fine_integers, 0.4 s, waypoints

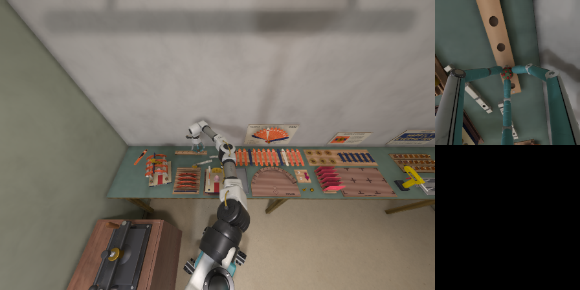R 556 -638 49, 1 -2 -100, -25 -97 2, 22, tips 0 -18 199, 15 8 199, -15 8 199. Base. Head -59 53. Camera 20 -77 1150, 30 -51 -80, -86 -51 0
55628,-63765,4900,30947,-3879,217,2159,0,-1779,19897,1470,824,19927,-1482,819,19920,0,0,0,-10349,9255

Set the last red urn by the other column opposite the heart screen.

54787,-63008,8529,31010,-3406,204,598,0,-592,19499,-47,-9,19288,13,-43,19311,-4,7,0,-10331,9251
